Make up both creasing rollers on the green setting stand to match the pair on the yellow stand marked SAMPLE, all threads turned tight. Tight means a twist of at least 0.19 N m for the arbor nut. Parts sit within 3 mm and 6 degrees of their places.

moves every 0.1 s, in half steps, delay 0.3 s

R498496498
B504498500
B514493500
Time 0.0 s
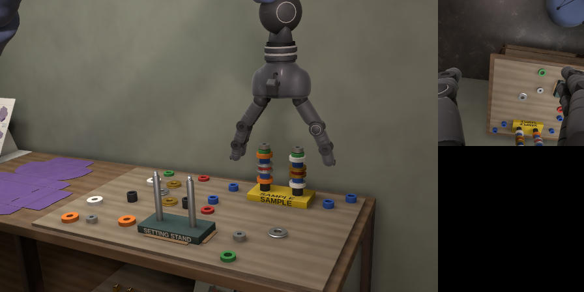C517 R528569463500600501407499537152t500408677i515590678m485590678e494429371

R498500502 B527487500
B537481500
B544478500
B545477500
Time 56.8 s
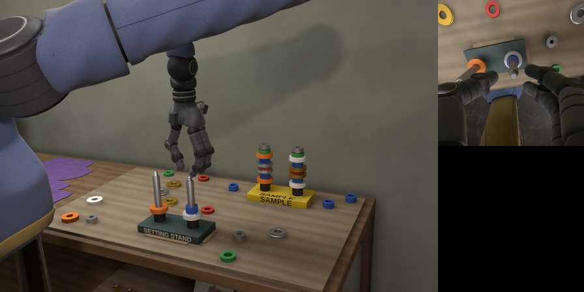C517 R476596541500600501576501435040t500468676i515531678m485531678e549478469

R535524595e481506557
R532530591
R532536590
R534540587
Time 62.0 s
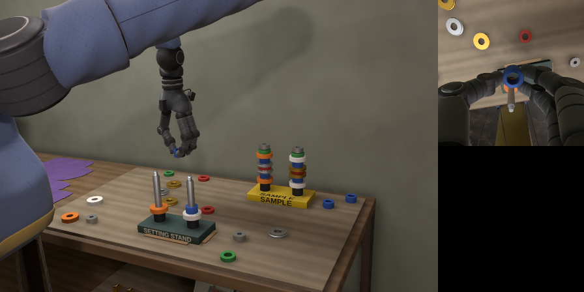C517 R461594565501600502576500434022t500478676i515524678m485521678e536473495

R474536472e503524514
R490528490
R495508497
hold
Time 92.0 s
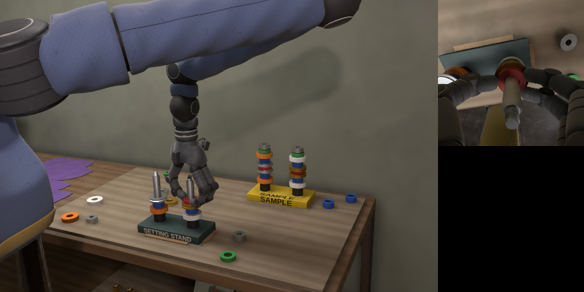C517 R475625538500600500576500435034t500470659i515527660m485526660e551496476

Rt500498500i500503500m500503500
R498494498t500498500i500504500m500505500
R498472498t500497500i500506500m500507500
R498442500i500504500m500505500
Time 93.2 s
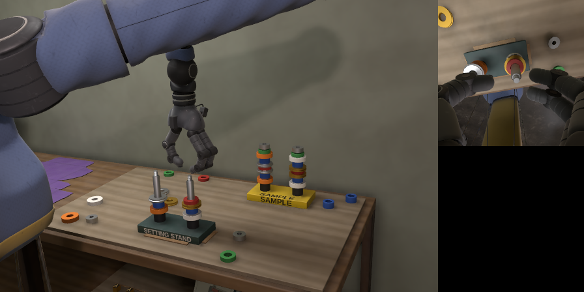C517 R475601545500600501574501433048t500464658i515535660m485535660e548482474

R500512604502516500500
R502516604502518500500
R502520604502520500500e467516572
R502524604504520497500e463516572
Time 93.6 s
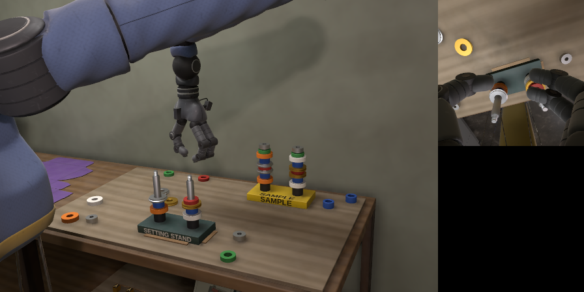C517 R475603569500600499566499425048t500464658i515535660m485535660e541482491

R502526604504520497500e461522573
R502526602502520500500e461526571
R502530602502520500500
R502534602504520497500
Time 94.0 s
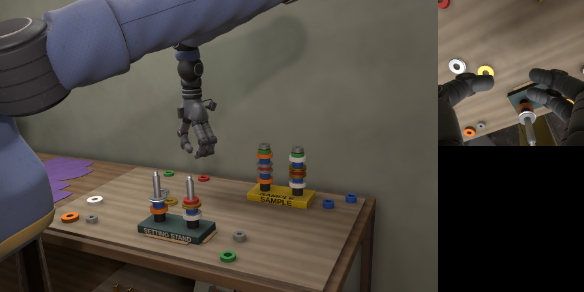C517 R476608592500600499554499416048t500464658i515535660m485535660e533485508

R502536602504520497500
R501538598504520499500
R501544596504518499500
R502548593504516497500
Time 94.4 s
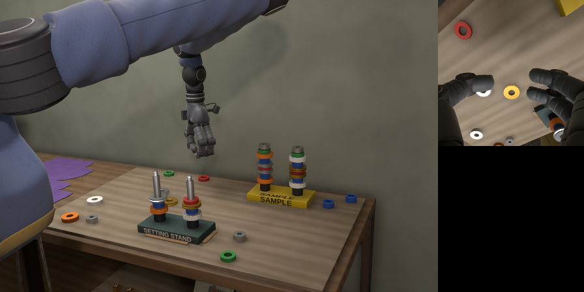C517 R477616615500600498541498409048t500464658i515534660m485535660e522491524

R503556589504516497500e434550570
R501562579504514497500e439556561
R501560557504510497500e452558546
R500556531504506497500
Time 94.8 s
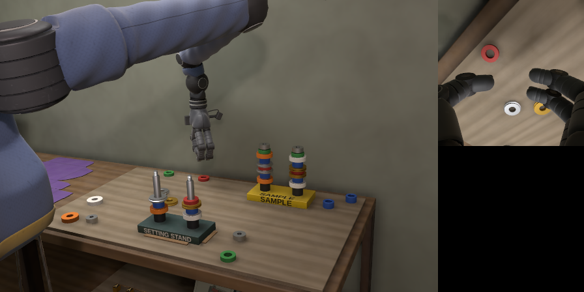C517 R477627636499600498528499404048t500464658i515534660m485535660e509501539

R502532510
hold
R499496496502500500500
hold
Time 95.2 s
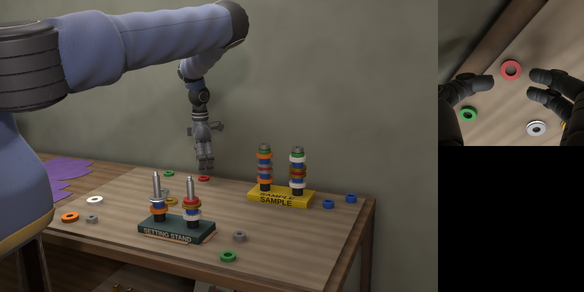C517 R477638644500600499523499403048t500464658i515534660m485535660e502510546

R496502501
R494526501
R492548500t500503500i500496500m500496500
R493550497t500504500i500495500m500495500
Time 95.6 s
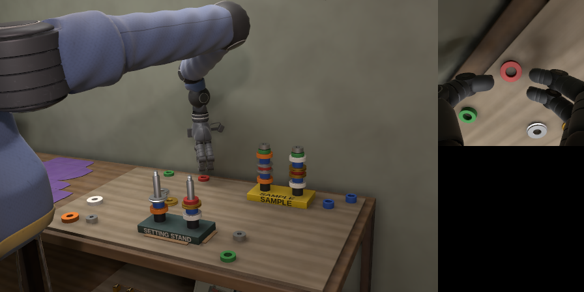C517 R477638644500600500524500403048t500464658i515534660m485535660e502510546

R497538496t500508500i500492500m500491500
R497520496t500503500i500499500m500499500
R498504498t500507498i500497499m500497499
Rt500510496i500493497m500494497
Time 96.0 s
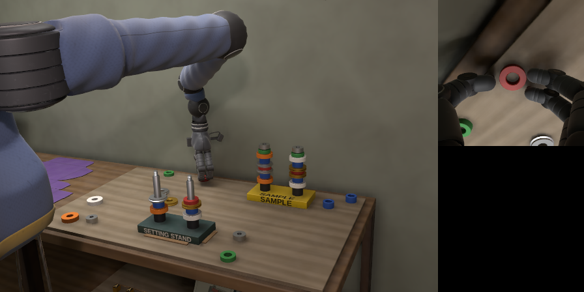C517 R477649644500600499524499403038t500469659i515529660m485529660e501517547

Rt500513494i500490496m500491496
Rt500511496
Rt500511496i500489497m500491497
Rm500490497
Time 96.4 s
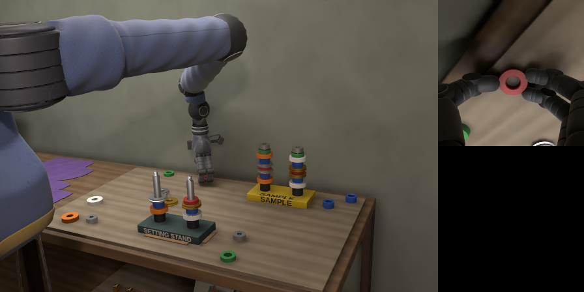C517 R477649644500600500524500403032t500473657i515528659m485527659e501518547

R498494498
R498488498t500511495i500488496
R495474497
R494456489
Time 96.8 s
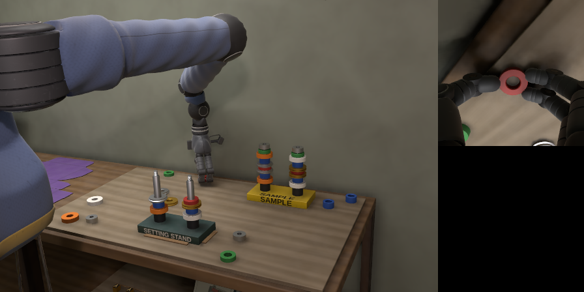C517 R477649644500600500524500403032t500474657i515528659m485527659e501517547

R487438464
R479426437
R474424420
R473430414e548452452
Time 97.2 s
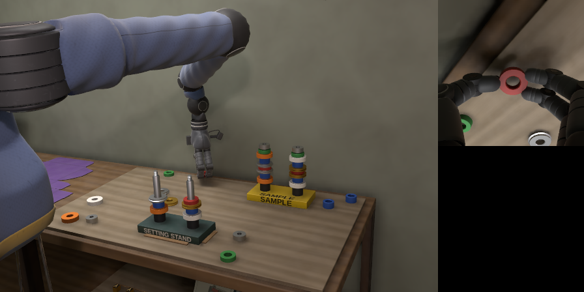C517 R476641641500600500523500403031t500474657i515528660m485527659e505512544

R470436412e545456450
R470436412e541462451
R470440408e539468451
R469442406e539470449
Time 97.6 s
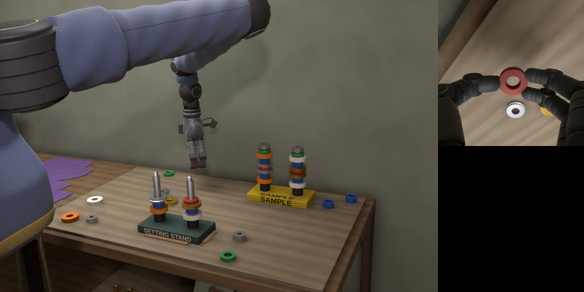C517 R471626623501600501524501403031t500474657i515528660m485527659e517500532

R469444406t500510496i500489496m500491496e533470453
R467446405e531464451
R467448405e520444455
R468452402e517442454
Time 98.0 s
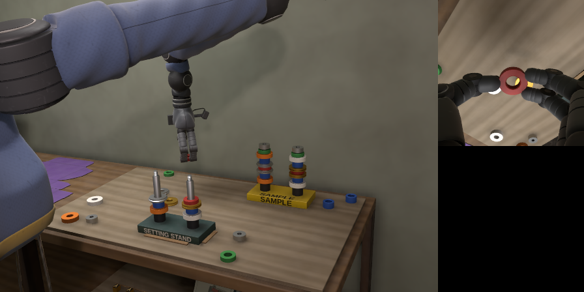C517 R465614603501600502524501403031t500474657i515528660m485527659e526492520

R468454402e521460453
R466456403e525476452
R466460399e524482455
R468468398e526486454
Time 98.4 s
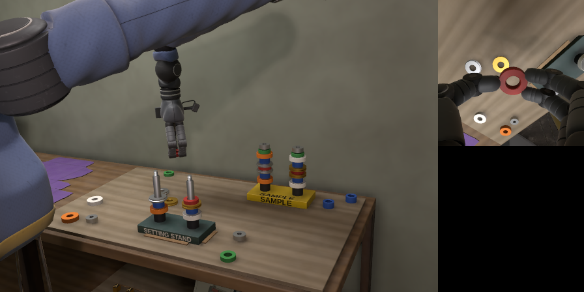C517 R459604582501600501524501403031t500474657i515528660m485527659e531481509

R468484398e523494461
R467500407e520500469
R475520434
R485534466
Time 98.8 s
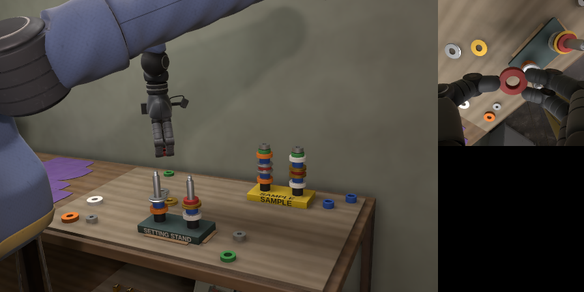C517 R453598560501600501524501403031t500474657i515528660m485527659e535477500

R493528487
hold
R497498496
hold
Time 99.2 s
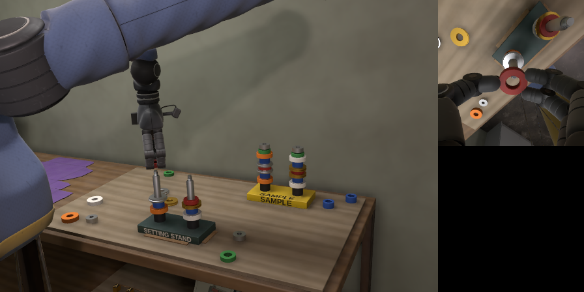C517 R450603551501600500524500403031t500474657i515528660m485527659e536480500

hold
hold
R498512500
R498528500
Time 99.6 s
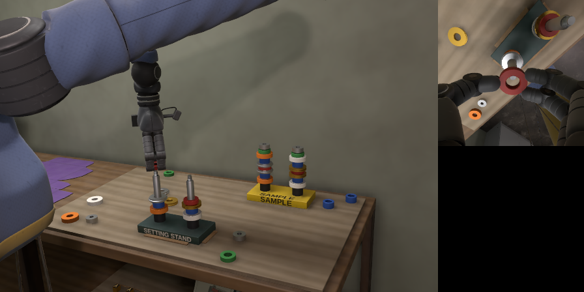C517 R450603551500600500524500403031t500474657i515528660m485527659e536480500

R498536500
R496540501t500509497i500491496m500492497
R496556499t500507498i500492497m500494498e508536509
R498570498t500506498i500493497m500495498e505550513
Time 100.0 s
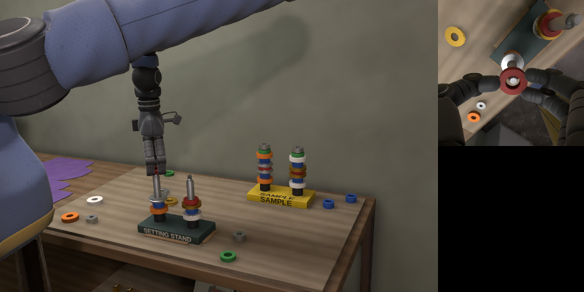C517 R450609551500600500524500403031t500474657i515528660m485527659e537484501

R498560498t500505498m500496498e508546509
R498540500t500504498i500496498m500497499e507532503
R498518500t500501500i500498500m500499500e507516496
R498504498t500499500i500501500m500501500e505508495
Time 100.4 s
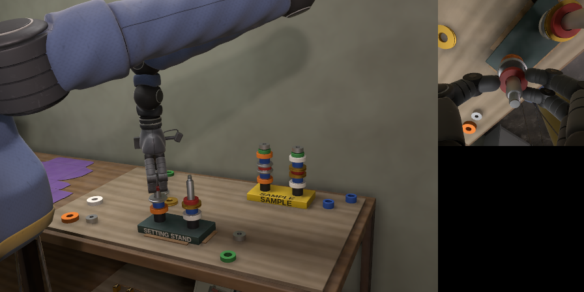C517 R450622551500600499524499403031t500473658i515528659m485526659e536493505

Rt500498500i500502500m500502500e505504493
Rt500497500i500503500m500503500
hold
hold
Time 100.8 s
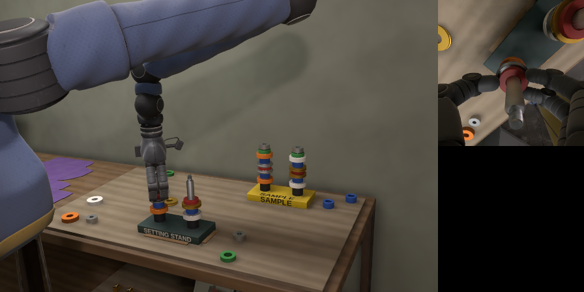C517 R450625551500600500524500403035t500472658i515530660m485528660e536495506

hold
hold
R496474499t500496500i500504502m500503500
R496446499t500492506i500512513m500510509
R496418501t500490509i500509509e507450472
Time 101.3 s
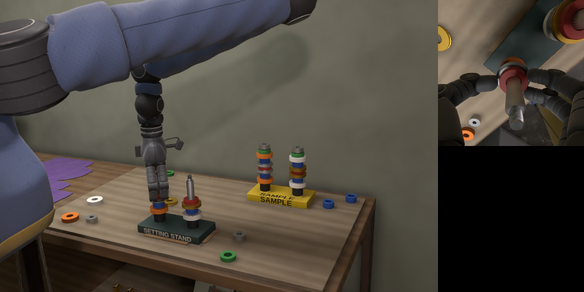C517 R450625551500600500524500403039t500470658i515531659m485530660e536495506

R496402501i500504505e502436469
R497400507498502500500t500495504m500502502e497438472
R498412521498506500500t500496503e496450478
R500446551498510500500t500499501e489472504
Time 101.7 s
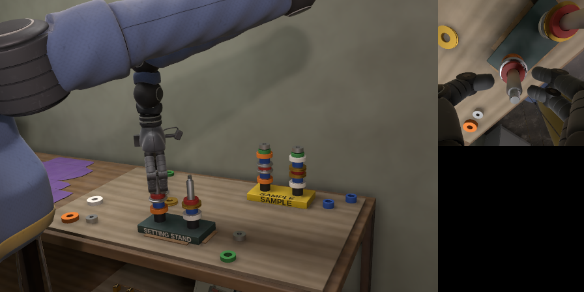C517 R450612551500600500523500403058t500461665i515542669m485540668e537484501

R501482577498514500500t500501499e480496531
R501518589498516498500e477518549
R501542589500520498500e478530553
R502556583502522500500
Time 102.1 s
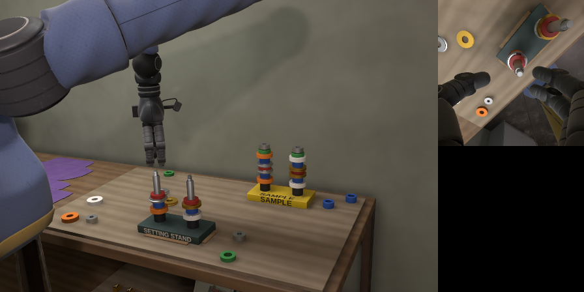C517 R450597558500600500518500402061t500457669i515541669m485541669e533477503

R503564577502522500500
R501572569502522500500
R500578563502522500500
R501586557502520498500e478558545
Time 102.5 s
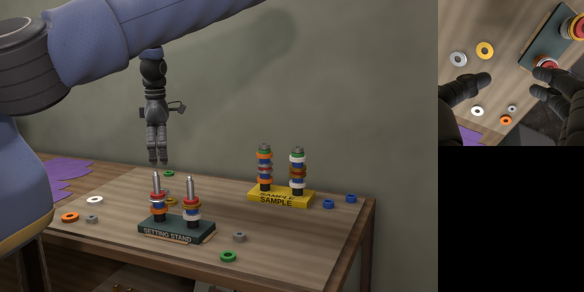C517 R451607578500600498503498400060t500458668i515541669m485541669e528485515

R501588545502518498500e481558538
R500576529504512499500e489552525
R500560512504508499500e496544513
R498532500e499532506
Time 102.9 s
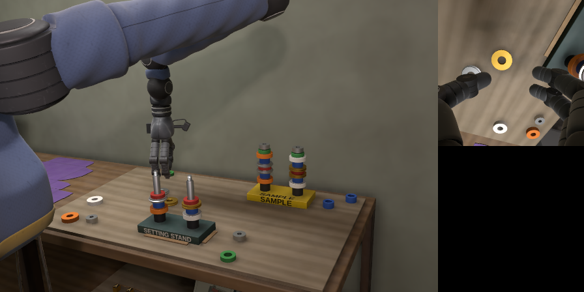C517 R451625591499600497487497401060t500458667i515541669m485541669e522497525

R498508498e502512500
Re504506497
hold
hold
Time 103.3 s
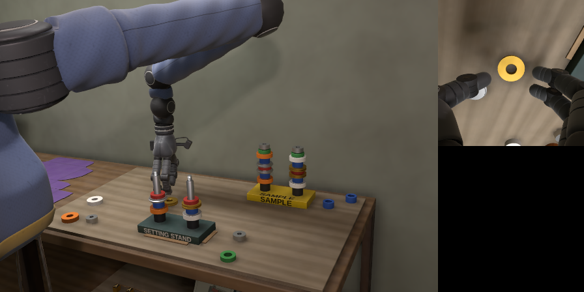C517 R452636595499600498482498402060t500458667i515541669m485541669e522502527

R498524498
R496546499
R498550498
R498538500t500502498i500496494m500496494
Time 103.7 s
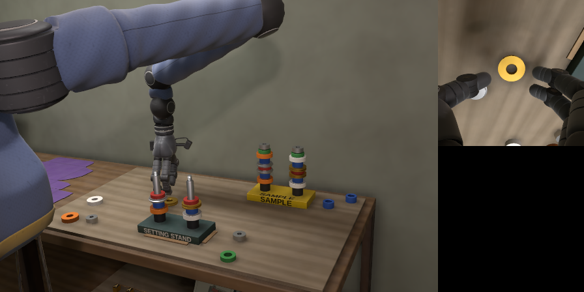C517 R452636595499600499482499402060t500458667i515541669m485541669e522504527

R498530498t500504496i500499500m500499500
R498524498t500505499i500497500m500497500
R497520496t500509498i500493499m500493499
R497522495t500514497i500488497m500488496
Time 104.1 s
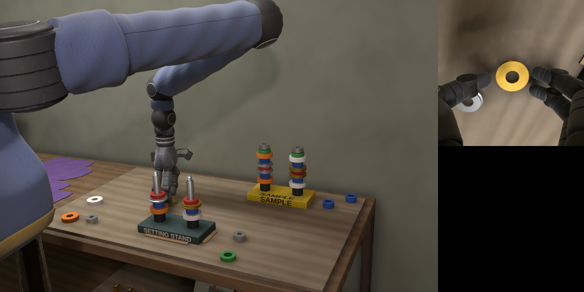C517 R451647595499600498482498402056t500460666i515538666m485538666e521510529

Rt500517495i500486496m500488496e493510507
R498520492i500489497m500491496
Rt500511496i500490497
R499520494m500492496
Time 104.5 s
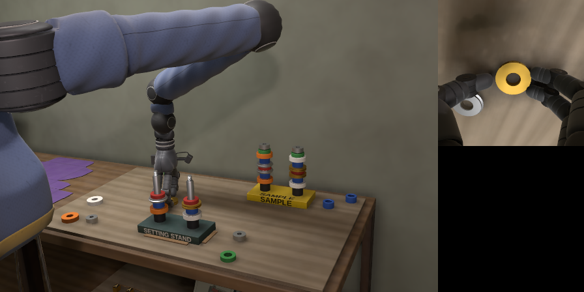C517 R451648595500600500482500402045t500466662i515535665m485532665e520510530

Rt500512495i500490496m500492495
R499518494498500500500
Rt500514493i500487494m500490494
Rt500516493i500485494m500487494
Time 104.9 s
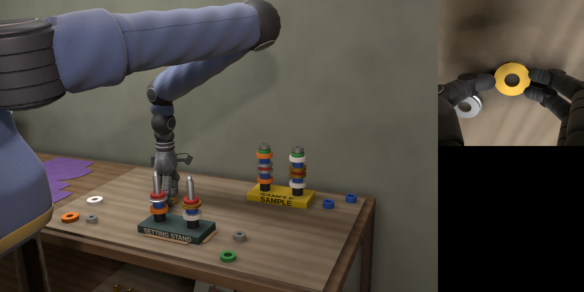C517 R451649595500600499482499402044t500466660i515534662m485531662e520510530

hold
hold
R497502496
R497490496
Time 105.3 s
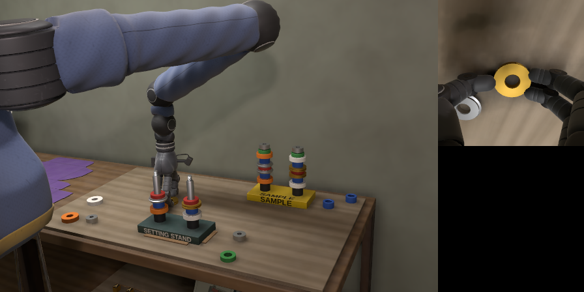C517 R451649595500600498482498402043t500467658i515533660m485531660e520511530

R497476496
R497458495
R500428488
R504404481
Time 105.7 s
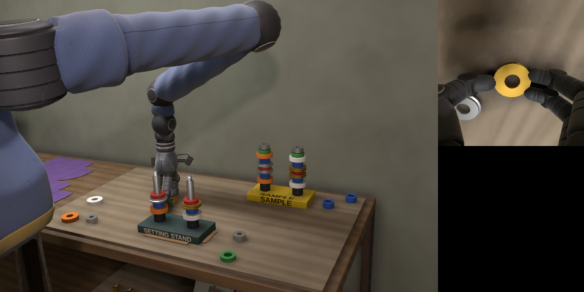C517 R452648595499600498482498402043t500467658i515533660m485531660e521510529

R510398469
R516404456e529444451
R521410443e532442443
R524418434
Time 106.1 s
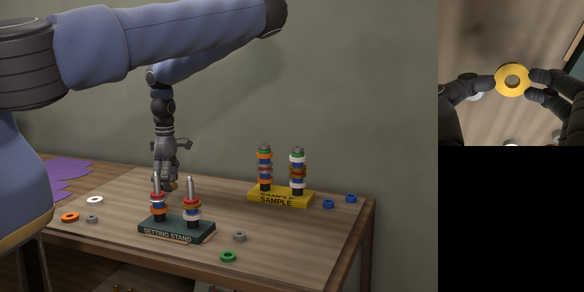C517 R453630591500600499482499402043t500467658i515533660m485531660e525499523

R526424427
R529434421
R530442417
R532448414e540476415
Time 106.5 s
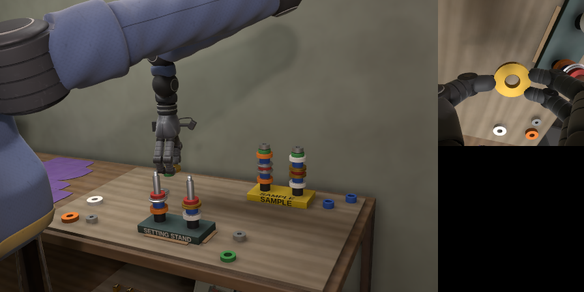C517 R459613577500600499482499402043t500467658i515533660m485531660e533488509

R533456410e539480409
R532466406e538486405
R534478404e530472404
R533492410e529484409
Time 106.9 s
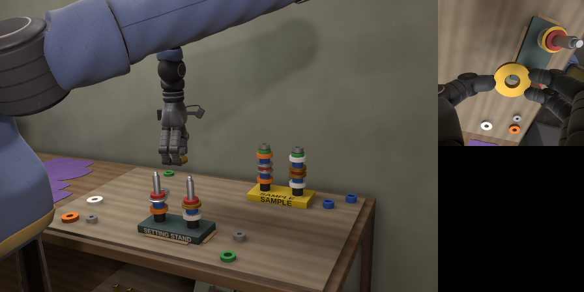C517 R467602558500600499482499402043t500467658i515533660m485531660e542483489

R522512437e524510438
R511528463e517524470
R504520487e508516490
Re503506495
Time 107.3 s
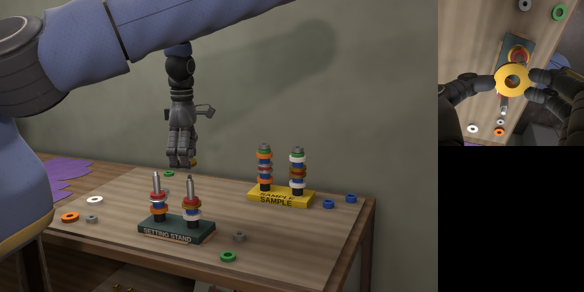C517 R474601540500600499482499402043t500467658i515533660m485531660e549480472

R496496499
hold
hold
hold
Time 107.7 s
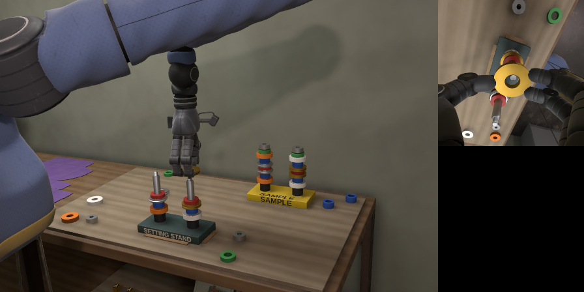C517 R475604539500600498482498402043t500467658i515533660m485531660e549482471

R496510501
R496524501
R496530499
R495534497
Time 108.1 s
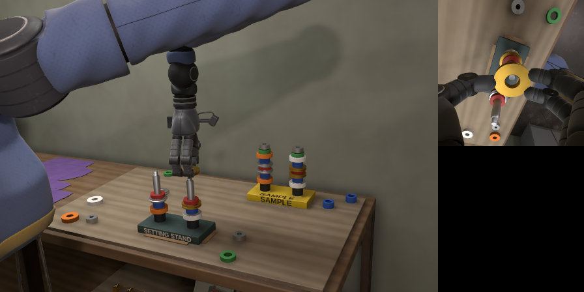C517 R475605539500600498482498402043t500467658i515533660m485531660e549482472

R497546496t500513495i500487496m500489496e505528507
R498558498t500511496i500488496m500491497e504534511
R498550498t500509497i500490497m500493497e505532507
R498534498t500506498i500493498m500495498
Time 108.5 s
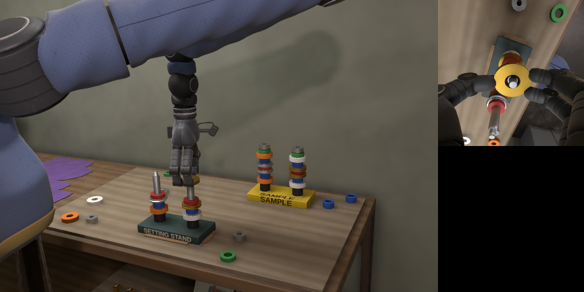C517 R475614539500600498482498402043t500467658i515534660m485531660e549487475

R498514498t500502499i500497499m500498499
R498504498t500499500i500501500m500501500
Rt500498500i500502501m500502500
Rt500498501i500503503m500503500
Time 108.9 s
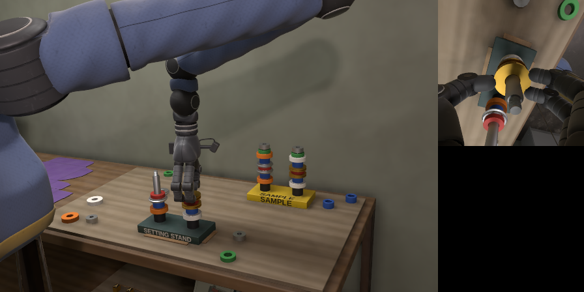C517 R475622539500600498482498402044t500466658i515534661m485531660e550492477

Rt500497503i500503505m500504503
Rt500496504i500503504m500505505
Rt500498503i500500501m500503504
R496492499t500499503i500501502m500503504
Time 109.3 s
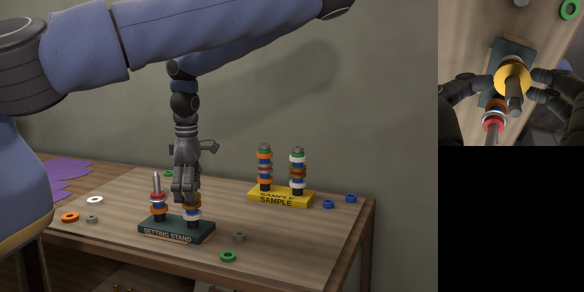C517 R475623539500600498482498402051t500463660i515538664m485535661e550492477

R496470499t500499503
R496442499m500501502
R498414500e500454467
R496398503e497444466
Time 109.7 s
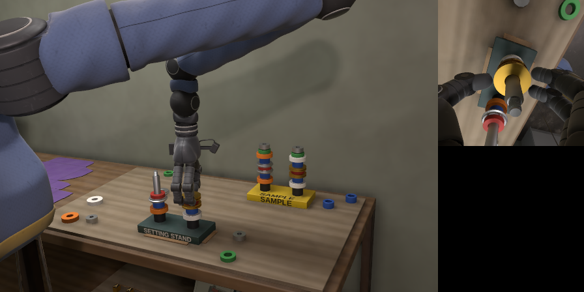C517 R475620539500600498482498402057t500461665i515540667m485540667e550491476

R489406516e491450485
R483426536e483460516
R471460569e474472556
R461492591e465486589
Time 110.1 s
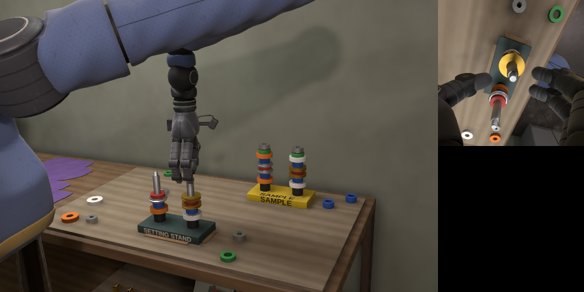C517 R474601540500600499482499402057t500460665i515540667m485540667e548480471

R457516600t500499501e461500600
R456526596e459510594
R457532592e461520589
R459538590e462526585
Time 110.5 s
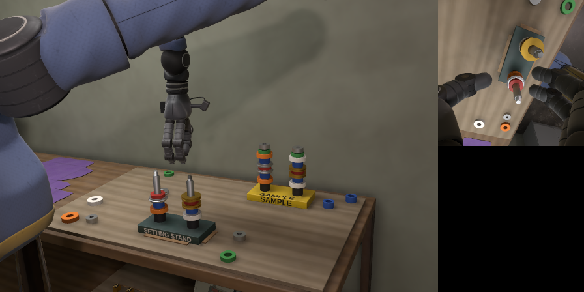C517 R467598558500600497482497402058t500460666i515540667m485540667e540475489

R459542590e457528584
R461546589e457532580
R461550589e454538578
R461552589e450540577
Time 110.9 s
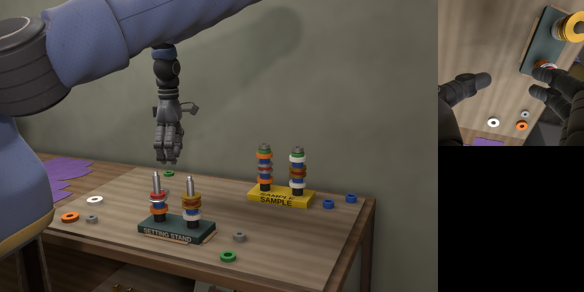C517 R458606578500600497482497402058t500459666i515540667m485540667e529479510

R464554585e451544571
R463558583e448548569
R465562580e448550565
R468566574
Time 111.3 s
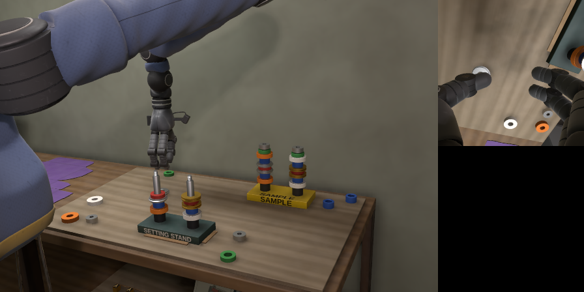C517 R449618598500600497482497402058t500459666i515540667m485540667e517487528

R476562554
R482552534
R491530516
hold
